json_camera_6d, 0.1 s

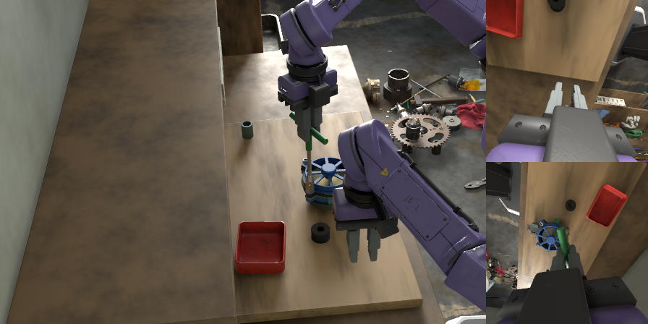R 120 -56 1295, 8 79 61, -86 36 -36, 11. L 197 146 1166, 7 78 62, 100 -8 -1, 21. Base. Camera 982, -7 -78 -62
{"right": {"position": [0.120, -0.056, 1.295], "rotation": [0.502, 0.499, -0.706, -0.861, 0.361, -0.357], "gripper": 0.011}, "left": {"position": [0.197, 0.146, 1.166], "rotation": [-0.040, -0.616, 0.787, 0.997, -0.080, -0.012], "gripper": 0.021}, "base": [0.000, 0.000, 0.000]}

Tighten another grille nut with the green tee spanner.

{"right": {"position": [0.120, -0.057, 1.296], "rotation": [-0.064, 0.625, -0.778, -0.995, 0.020, 0.098], "gripper": 0.000}, "left": {"position": [0.196, 0.146, 1.166], "rotation": [-0.040, -0.616, 0.787, 0.997, -0.080, -0.012], "gripper": 0.021}, "base": [0.000, 0.000, 0.000]}
